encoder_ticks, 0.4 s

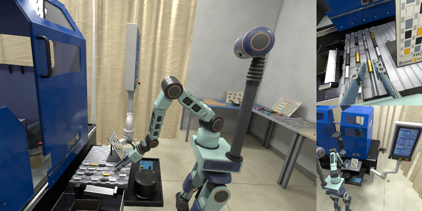R joints -28 51 -21 128 -6 -42 23, 570 59 871, 70 4 -71, 6 -100 0, 28. Torso joints 428. Base. Camera 375 886 1514, -2 -96 -26, -100 0 9
1732,2629,1812,3508,1984,1575,2313,28,428,0,0,2048

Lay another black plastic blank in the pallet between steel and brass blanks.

1732,2619,1810,3513,1981,1581,2312,30,428,0,0,2048
